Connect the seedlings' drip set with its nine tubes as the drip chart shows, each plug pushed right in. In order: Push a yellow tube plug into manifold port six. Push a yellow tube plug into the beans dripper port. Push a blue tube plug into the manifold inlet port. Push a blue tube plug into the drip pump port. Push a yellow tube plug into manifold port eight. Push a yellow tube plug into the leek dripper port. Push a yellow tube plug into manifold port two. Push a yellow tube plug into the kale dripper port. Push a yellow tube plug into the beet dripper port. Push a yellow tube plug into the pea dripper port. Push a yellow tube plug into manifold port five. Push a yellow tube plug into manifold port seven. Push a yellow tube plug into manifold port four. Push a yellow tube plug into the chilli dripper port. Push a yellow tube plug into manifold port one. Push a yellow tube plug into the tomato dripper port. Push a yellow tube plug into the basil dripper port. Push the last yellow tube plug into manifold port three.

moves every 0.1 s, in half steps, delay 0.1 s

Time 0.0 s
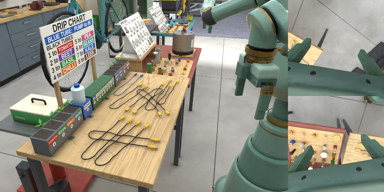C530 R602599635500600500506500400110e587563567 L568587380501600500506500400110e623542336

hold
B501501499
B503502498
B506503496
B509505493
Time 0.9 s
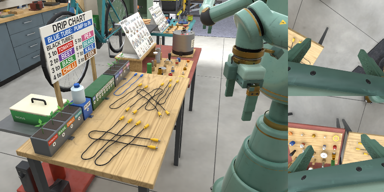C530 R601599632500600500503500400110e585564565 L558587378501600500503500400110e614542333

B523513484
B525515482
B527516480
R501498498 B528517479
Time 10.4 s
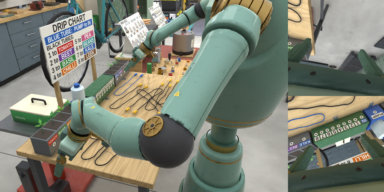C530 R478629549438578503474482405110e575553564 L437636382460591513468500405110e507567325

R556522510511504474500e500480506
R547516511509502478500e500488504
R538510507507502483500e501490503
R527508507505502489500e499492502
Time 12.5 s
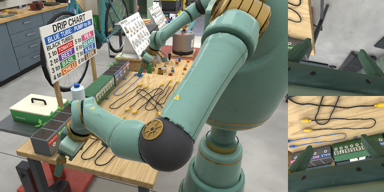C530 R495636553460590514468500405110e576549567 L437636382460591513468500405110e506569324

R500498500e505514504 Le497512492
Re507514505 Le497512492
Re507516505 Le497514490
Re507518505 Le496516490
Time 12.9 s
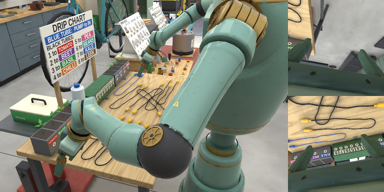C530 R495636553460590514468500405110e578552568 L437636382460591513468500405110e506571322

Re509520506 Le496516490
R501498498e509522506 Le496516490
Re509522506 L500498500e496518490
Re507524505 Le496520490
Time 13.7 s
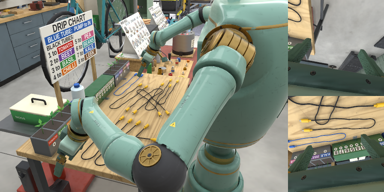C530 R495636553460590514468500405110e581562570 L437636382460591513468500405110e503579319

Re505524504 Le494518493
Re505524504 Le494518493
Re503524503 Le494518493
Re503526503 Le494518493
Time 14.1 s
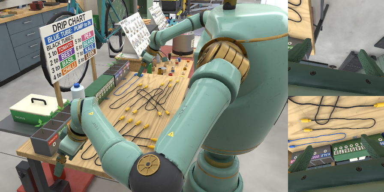C530 R495636553459590514468500405110e583567571 L437636383460591513468500405110e502583317

Re503526503 L500498500e494518493
Re503526503 L501498498e496518494
Re503526503 Le496518494
Re501526503 L500500500500502500500e496518494
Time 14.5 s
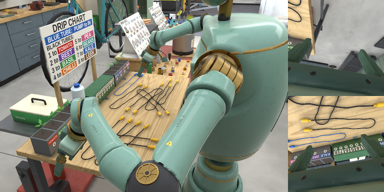C530 R495636553460590514468500405110e584573572 L437636382460591513469500405110e501587316

Re501526503 L500500500e495518496
R500500500500498500500e501524503 L500500500500500500500e495516496
Re500524504 Le493516495
Re498528504 Le493520497
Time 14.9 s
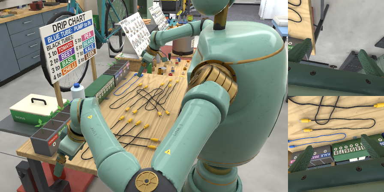C530 R495636553460590513468500405110e584578573 L437636382460591514468500405110e499591315

Re498530504 Le493522497
Re498530504 L501500498e493522497
Re497534503 Le493526497
R501500498e494536504 Le492526499
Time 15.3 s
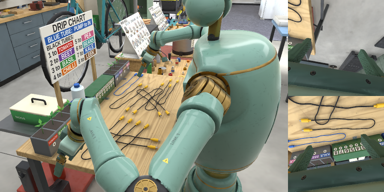C530 R495636553460590513468500405110e585585573 L437636382460591513468500405110e498595315

Re494532504 Le492524499
Re495526502 Le494520500
R500500500e495522502 L500502500e494516500
Re495518502 Le494514500
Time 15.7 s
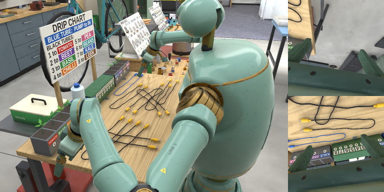C530 R495636553459590513468500405110e584592574 L437636382460591514468500405110e496600314

R500502500e495516502 Le496516500
Re495514502 Le496512500
R502502501
Re497510501 Le497508501
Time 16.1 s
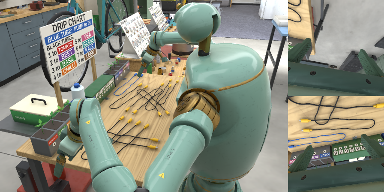C530 R495636553460590513468500405110e583595574 L437636382460591514468500405110e495603314

hold
hold
hold
hold
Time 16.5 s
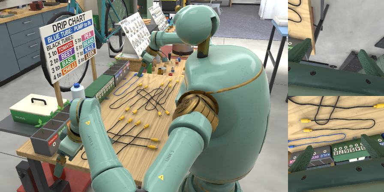C530 R495636553460590513468500405110e583597574 L437636382460591514468500405110e494604314

hold
R500502500501502498460
R500504504501508498460
R499506513500518500460
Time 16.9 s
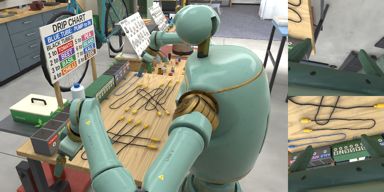C530 R495636553460591514468500405110e583597574 L437636382460591513468500405110e494604315

R497518529499542497460
R496530546497568497460
R494536558495584496500
R494538562495592496500
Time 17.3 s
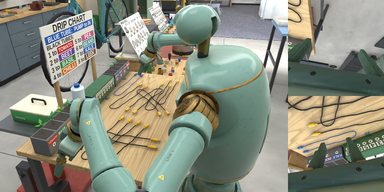C530 R494640559468591524440500420031e578598575 L437636382460591513468500405110e494604315

R496540563495596496500
R495540565495596496500e444502499
R493540564494596498500
R494538562496594500500
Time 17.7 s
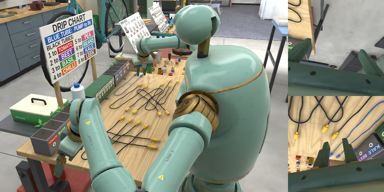C530 R493649574493594535402500480030e566600575 L437636382460591513468500405110e494604315

R496536557496588500500
R497532550495576502500
R496528535497552503500
R497526518499528502500
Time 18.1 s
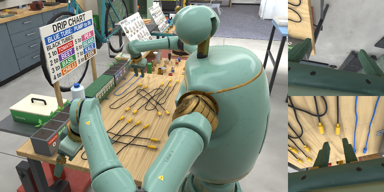C530 R492657586515595528410501544030e556601574 L437636382460591513468500405110e494604315

R500520506
R502514501502502501500
R502506501
R500502500
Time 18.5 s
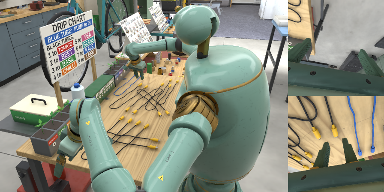C530 R491662589518595526417500555030e554602573 L437636382460591513468500405110e494604315

hold
hold
R500502500
R500510500
R501524498499502502500
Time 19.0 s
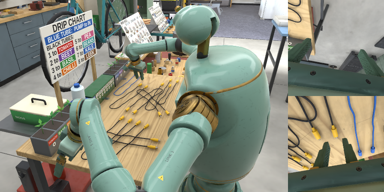C530 R491663589518595526417500555030e554602573 L437636382460591513468500405110e494604315

R501536498
R502542501
R502540501
R500528500500500500500
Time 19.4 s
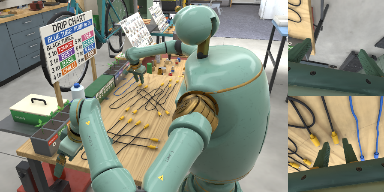C530 R491670589517595526417500556030e553605573 L437636382460591513468500405110e494604315

R500514500
R501504498
R501500498500500500470
hold
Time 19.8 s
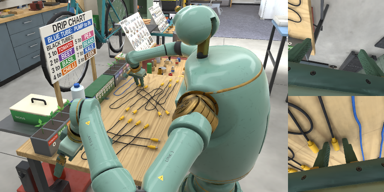C530 R491674589517595526417500556030e553607573 L437636382460591513468500405110e494604315

hold
R502500501
R502498501
R502488501
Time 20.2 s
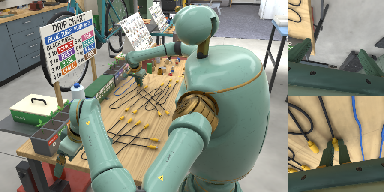C530 R491674589518595526417500556012e553607573 L437636382460591513468500405110e494604315

R500478500
R495470496500494500500
R489468489500484500500
R472480478500460500500
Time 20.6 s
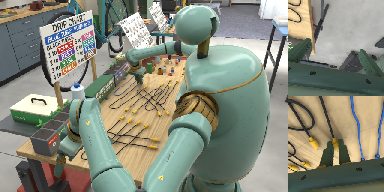C530 R491670588517595526416500555012e553605573 L437636382460591513468500405110e494604315

R456492465500434500500
R445498454500416500500
R439500449500408500500
R435500448499404502500
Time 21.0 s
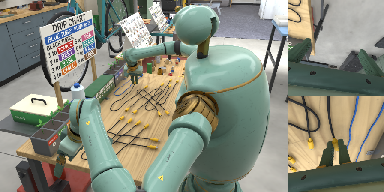C530 R482668581504595531401501512012e551606572 L437636382460591513468500405110e494604315

R435500448499402502500e487506495
R435498448499402502500
R437498448499404502500
R440500452499410502500
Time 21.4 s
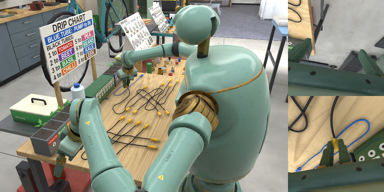C530 R467668570483595525419501441012e548608571 L437636382460591513468500405110e494604315

R445498456499420502500
R460494471499446502500
R473490487501470503500
R482488497
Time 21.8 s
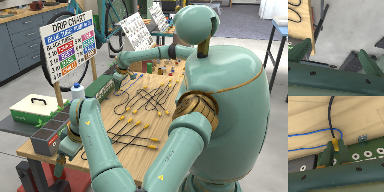C530 R456667561472595511464500407012e543611569 L437636382460591513468500405110e494604315

R488488502500498500500
hold
hold
R502500501500500500500
